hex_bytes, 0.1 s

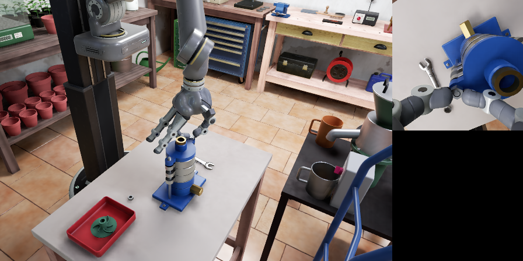R 10 530 714, 0 100 0, -88 0 -48, 11, tips 0 -19 158, 30 124 157, 0 15 160, -30 124 157. Camera 713, 3 58 82, 100 -5 0

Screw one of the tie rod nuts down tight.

7FB8038047FF800A52F27800800800800800800800800800800800800
